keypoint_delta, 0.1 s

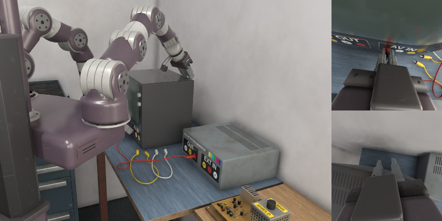R 116 286 1355, 45 78 44, 70 0 -71, 27. L -157 529 1242, 65 71 28, 41 -1 -91, 11. Base. Camera 585, 1 33 95, 100 -3 0

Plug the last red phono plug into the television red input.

R495501498496500503503500497 L510501507501495510509495491 B500500500
